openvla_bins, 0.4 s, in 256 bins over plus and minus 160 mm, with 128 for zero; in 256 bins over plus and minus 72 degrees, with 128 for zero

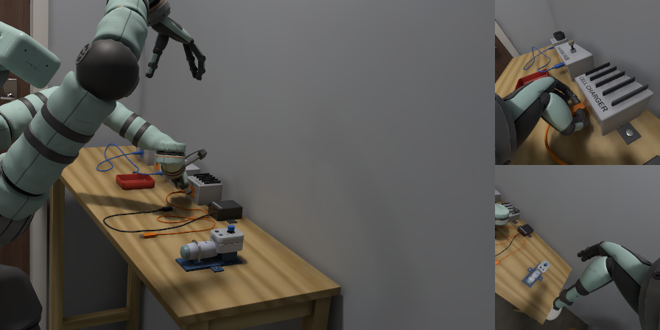R -145 -181 1267, -9 96 27, 87 -5 48, 81, tips 13 -10 103, 18 89 104, 3 90 105. L -171 79 1828, 37 80 46, 49 26 -84, 3, tips 13 -27 90, 15 -48 93, 6 -38 53. Base. Camera 614, 9 -96 -27

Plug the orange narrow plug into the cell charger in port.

128 128 128 128 128 128 255 128 128 128 128 128 128 128 128 128 132 128 130 128 128 128 0 128 128 128 128 128 128 128 128 128 128 128 128
